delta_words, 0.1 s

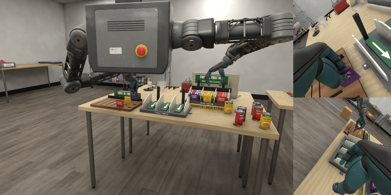R 407 195 1146, 0 100 0, -94 0 35, 49, tips 15 15 124, 21 79 126, 4 79 125, -13 79 122. L -92 307 1393, 1 100 2, -40 2 -92, 1, tips 16 -39 124, 24 -55 126, 6 -55 125, -10 -42 56. Base. Camera 431, 0 24 97, 100 0 0

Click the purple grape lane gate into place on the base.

R right 0 open 1t500500500i500500500m500500500r500500500 L right 44 up 23 near 29 tipaway 1 cw 1 close 1t506459475i495524488m498521487r500501500
